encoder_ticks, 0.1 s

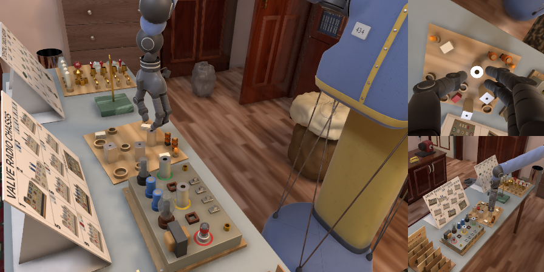R joints 109 36 -123 100 -66 11 38, 793 -248 107, 0 0 -100, -39 92 0, 35, tips 0 -29 177, 15 28 178, -15 28 178. Torso joints 691. Base. Camera 1089 617 651, -42 -72 -55, -89 46 8
3287,2461,645,3180,1297,2175,2485,35,0,-29,177,15,28,178,-15,28,178,691,0,0,2048

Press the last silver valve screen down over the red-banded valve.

3274,2459,644,3174,1304,2167,2482,35,0,-29,176,15,28,178,-15,28,178,691,0,0,2048
